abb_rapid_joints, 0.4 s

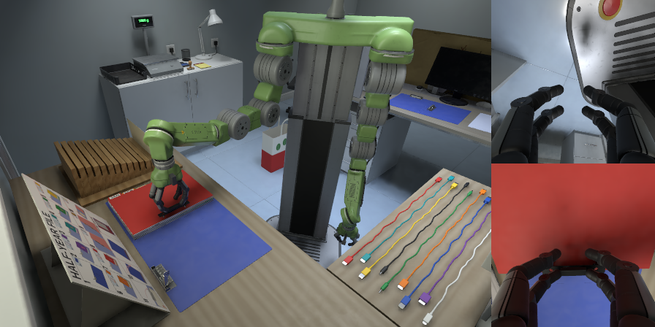R joints 28 16 64 30 124 143 -48, 540 -438 916, 0 0 -100, -81 58 0, 35, tips 19 -25 147, 18 26 146, -18 28 147, -18 -27 147. L joints 2 -20 3 48 156 58 -115, 42 225 405, -33 11 -94, -26 -97 -2, 29, tips 18 23 146, 18 -22 147, -18 -22 147, -18 22 147. Torso joints 665. Base. Camera 1223 -14 1576, -81 -20 -55, -25 97 1
T_ROB_R: MoveAbsJ [27.6,16.5,64.0,29.6,124.2,142.5,-47.7], vmax, fine, tool0;
T_ROB_R: g_MoveTo 35.4;
T_ROB_R: Set_thumb [18.9,-25.3,146.9];
T_ROB_R: Set_index [18.4,26.1,146.4];
T_ROB_R: Set_middle [-18.4,27.6,147.0];
T_ROB_R: Set_ring [-18.4,-27.1,146.9];
T_ROB_L: MoveAbsJ [1.8,-20.4,2.6,47.9,155.7,58.2,-115.2], vmax, fine, tool0;
T_ROB_L: g_MoveTo 29.2;
T_ROB_L: Set_thumb [18.4,22.8,146.4];
T_ROB_L: Set_index [18.4,-22.4,146.7];
T_ROB_L: Set_middle [-18.4,-22.4,146.7];
T_ROB_L: Set_ring [-18.4,22.4,146.7];
Set_torso [664.8];
Set_base [0.0,0.0,0.0];

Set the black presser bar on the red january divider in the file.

T_ROB_R: MoveAbsJ [27.6,16.1,62.9,30.6,125.0,141.5,-46.9], vmax, fine, tool0;
T_ROB_R: g_MoveTo 35.9;
T_ROB_R: Set_thumb [18.9,-25.5,146.9];
T_ROB_R: Set_index [18.4,26.5,146.5];
T_ROB_R: Set_middle [-18.4,9.6,141.9];
T_ROB_R: Set_ring [-18.4,-10.2,141.9];
T_ROB_L: g_MoveTo 29.4;
T_ROB_L: Set_thumb [18.4,22.5,147.0];
T_ROB_L: Set_index [18.4,-23.3,147.1];
T_ROB_L: Set_middle [-18.4,-23.3,147.1];
T_ROB_L: Set_ring [-18.4,23.3,147.1];
